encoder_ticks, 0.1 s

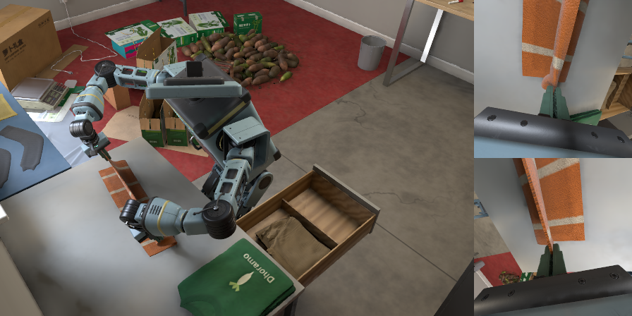R joints 121 50 -108 102 106 -88 -40, 432 -272 258, -35 1 -94, 94 -1 -35, 3. L joints 116 49 -101 102 104 -92 -40, 432 260 261, -36 0 -93, -93 2 36, 3. Torso joints 414. Base. Camera 741 1213 1558, -42 -61 -68, -83 55 2
3420,2616,815,3210,3257,1051,1592,3,3365,2604,896,3206,3236,1002,1598,3,414,0,0,2048

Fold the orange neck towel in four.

3390,2576,813,3130,3275,1038,1551,1,3347,2562,880,3121,3257,995,1552,0,414,0,0,2048
